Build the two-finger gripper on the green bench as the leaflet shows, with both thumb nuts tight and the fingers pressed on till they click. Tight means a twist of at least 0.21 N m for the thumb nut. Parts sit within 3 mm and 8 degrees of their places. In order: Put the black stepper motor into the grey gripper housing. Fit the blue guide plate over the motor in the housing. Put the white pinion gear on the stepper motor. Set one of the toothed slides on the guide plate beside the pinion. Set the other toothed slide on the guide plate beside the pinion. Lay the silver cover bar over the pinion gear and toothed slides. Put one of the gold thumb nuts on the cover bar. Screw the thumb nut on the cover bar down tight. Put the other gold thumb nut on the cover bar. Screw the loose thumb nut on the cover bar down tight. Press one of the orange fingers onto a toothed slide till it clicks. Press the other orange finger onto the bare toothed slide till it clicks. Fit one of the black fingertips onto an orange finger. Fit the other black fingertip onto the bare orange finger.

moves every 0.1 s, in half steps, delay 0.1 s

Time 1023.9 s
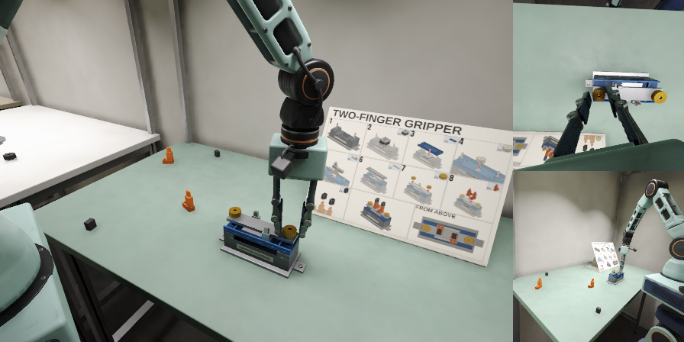C527 R519587361500600501402500518036e463453338

R492466506500496500500
R468468525500486500500
R440480545500476500500
R425488558499472499500
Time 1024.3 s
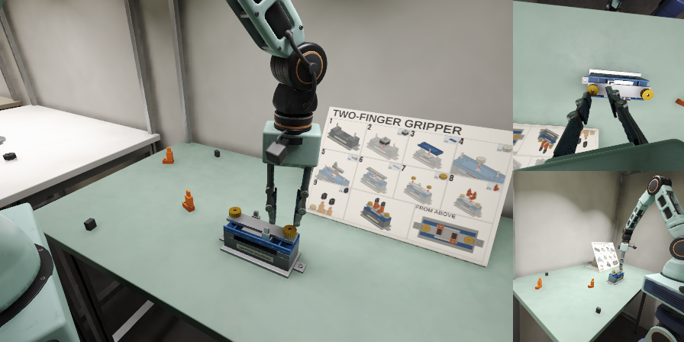C527 R514581365500600501401500510036e459450336

R422494561500470500500
R419498561500468500500
R421498562500468500503
R416500564499468501500
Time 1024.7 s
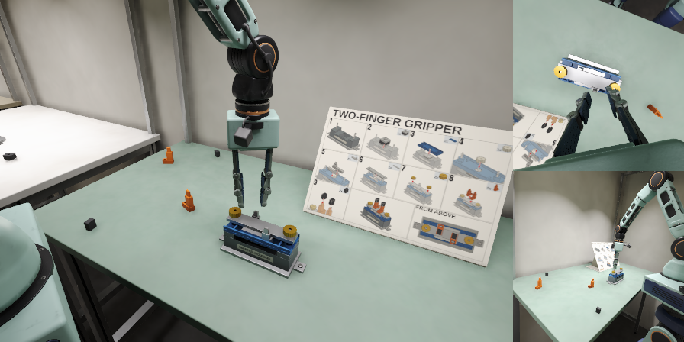C527 R497580378501600500401501487036e450447337

R419502561500470503500
R421502562501468501500
R421504562500468500500
R419508561500470500500
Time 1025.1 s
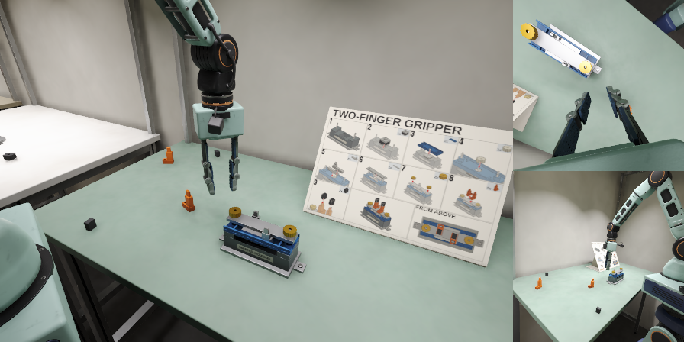C527 R479580392500600500407500463039e444447341

R421510560501468501500
R421514562501468501500
R425520558501470501500e488518533
R436528549501474501500e494520533
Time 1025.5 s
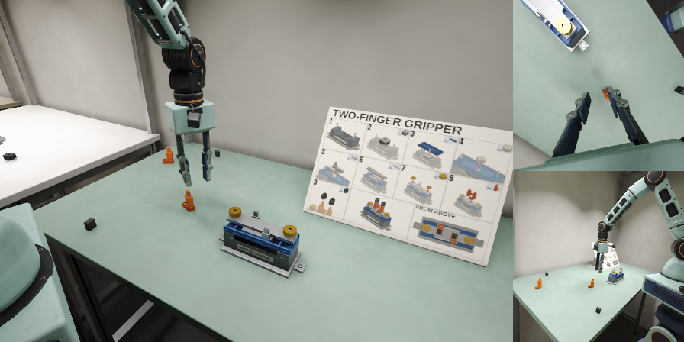C527 R461583405500600500418500442039e438449347

R451534536501478501500e495522534
R471532522500484500500e499518527
R487524510e502512516
R497512503501498501500e503506506
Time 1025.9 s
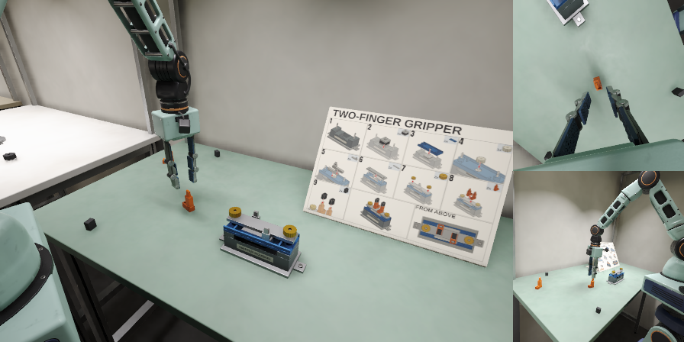C527 R452589412500600500427500431039e437454354

hold
hold
hold
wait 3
R500518500
